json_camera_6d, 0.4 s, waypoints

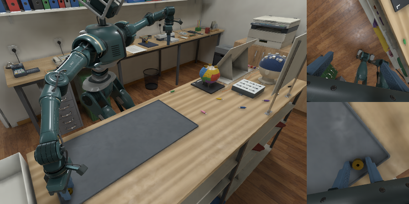R -311 327 640, 1 83 55, 16 54 -82, 36. L 118 -466 1335, 2 83 56, -12 55 -82, 110. Base. Camera 642, -2 -83 -56
{"right": {"position": [-0.311, 0.327, 0.640], "rotation": [0.987, -0.097, 0.126, 0.158, 0.543, -0.825], "gripper": 0.036}, "left": {"position": [0.118, -0.466, 1.335], "rotation": [0.992, 0.053, -0.114, -0.125, 0.554, -0.823], "gripper": 0.110}, "base": [0.000, 0.000, 0.000]}

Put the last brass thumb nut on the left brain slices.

{"right": {"position": [-0.310, 0.327, 0.640], "rotation": [0.987, -0.098, 0.125, 0.158, 0.550, -0.820], "gripper": 0.000}, "left": {"position": [0.118, -0.466, 1.335], "rotation": [0.992, 0.053, -0.114, -0.125, 0.554, -0.823], "gripper": 0.110}, "base": [0.000, 0.000, 0.000]}
